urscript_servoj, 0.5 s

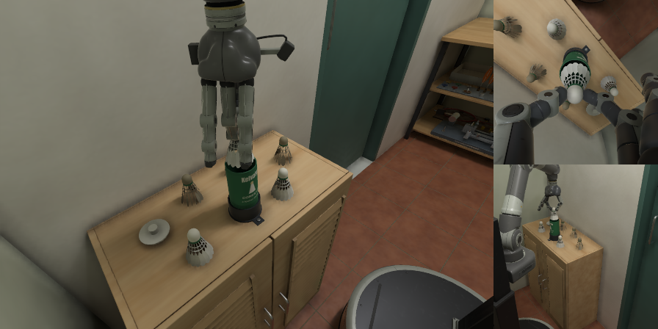R joints -20 30 -3 86 -20 76 -119, 629 181 255, 0 0 -100, -42 91 0, 20, tips 0 -24 176, 30 100 175, 0 19 178, -30 100 175. Torso joints 763. Camera 375 523 515, 43 -63 -65, -85 -53 -6
servoj([-0.3488, 0.5154, -0.0546, 1.5040, -0.3454, 1.3224, -2.0829])
rq_move(222)
set_thumb([0.000, -0.024, 0.176])
set_index([0.030, 0.100, 0.175])
set_middle([0.000, 0.019, 0.178])
set_ring([-0.030, 0.100, 0.175])
set_torso([0.763])

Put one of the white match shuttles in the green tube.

servoj([-0.3429, 0.5381, -0.0495, 1.5353, -0.3221, 1.2548, -2.0620])
rq_move(246)
set_thumb([0.000, -0.014, 0.173])
set_index([0.030, 0.099, 0.175])
set_middle([0.000, 0.005, 0.173])
set_ring([-0.030, 0.099, 0.175])
